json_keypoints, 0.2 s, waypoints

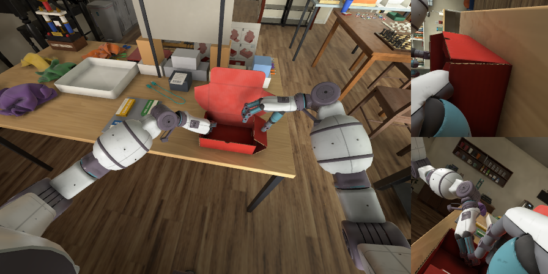R 684 -88 132, -1 46 -89, -1 89 46, 80, tips 21 -6 154, 30 94 155, 6 95 154. L 719 127 30, 75 -7 -65, 11 99 2, 9, tips 21 -44 152, 29 -73 153, 6 -74 153. Base. Camera 190 15 629, 60 12 -79, 20 -98 0
{"right": {"points": [684.7, -143.7, 238.3, 684.4, -132.6, 108.7, 683.1, -43.7, 155.2], "thumb": [21.4, -6.2, 153.9], "index": [29.9, 93.9, 154.7], "middle": [5.8, 95.2, 154.4]}, "left": {"points": [628.3, 135.9, 108.4, 720.4, 141.9, 30.3, 717.1, 113.0, 29.6], "thumb": [21.4, -44.3, 152.3], "index": [29.4, -73.1, 153.3], "middle": [6.0, -74.5, 153.4]}, "base": [0.0, 0.0, 0.000]}

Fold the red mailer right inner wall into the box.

{"right": {"points": [687.0, -178.0, 241.1, 686.2, -160.1, 114.6, 685.3, -82.5, 156.2], "thumb": [21.2, 2.8, 154.4], "index": [30.0, 90.3, 153.7], "middle": [5.8, 93.7, 153.4]}, "left": {"points": [626.4, 135.6, 96.8, 722.2, 139.8, 23.5, 719.2, 114.3, 22.6], "thumb": [21.8, -46.7, 151.8], "index": [30.2, -72.0, 153.1], "middle": [6.0, -73.0, 153.0]}, "base": [-0.1, 0.0, 0.000]}
